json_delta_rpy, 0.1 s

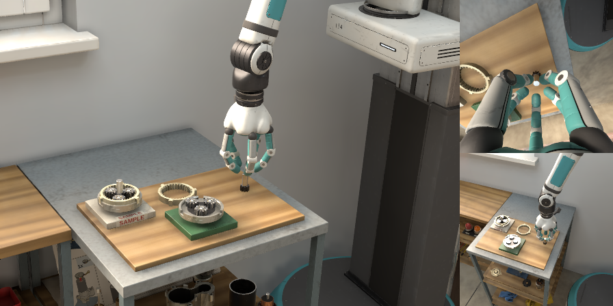R 499 96 75, 0 0 -100, -31 95 0, 28, tips 0 -22 146, 21 -7 146, 13 18 146, -13 18 146, -21 -7 146. Camera 1293 1396 812, -45 -78 -42, -87 48 4

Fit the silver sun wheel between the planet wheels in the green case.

{"arm": {"position": {"x": 0.0, "y": 0.0, "z": -4.8}, "grip": 0.16, "thumb": {"thumb_x": 0.0, "thumb_y": -1.3, "thumb_z": 0.8}, "index": {"index_x": 3.1, "index_y": -1.6, "index_z": 1.9}, "middle": {"middle_x": 1.7, "middle_y": 3.5, "middle_z": 0.9}, "ring": {"ring_x": -1.3, "ring_y": 3.3, "ring_z": 1.9}, "little": {"little_x": -4.3, "little_y": -0.8, "little_z": 0.9}}}
